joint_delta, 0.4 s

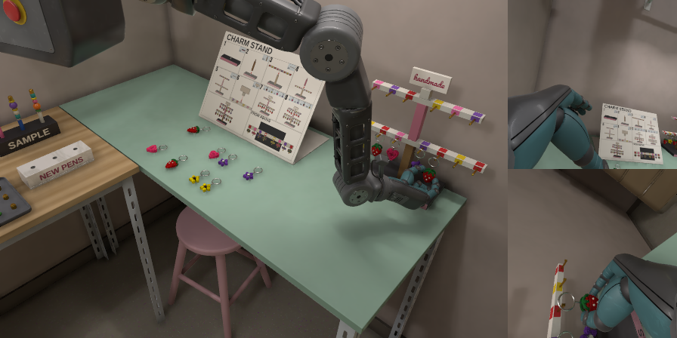R joints 41 70 -123 67 -26 -63 -72, 333 -771 104, 95 -31 1, -27 -85 -45, 15, tips 15 27 124, 15 68 125, 7 45 63, -10 43 56. L joints -53 4 40 140 109 -69 -29, 242 254 328, 15 -84 -52, -92 7 -38, 96, tips 15 12 123, 21 -106 124, 4 -106 125, -13 -107 122. Torso joints 515. Base. Camera -551 -703 724, 72 33 -61, 41 -91 0

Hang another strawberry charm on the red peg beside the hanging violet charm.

R502475508456512518483485t501513497i502487497m500500500r500500500 B500500500
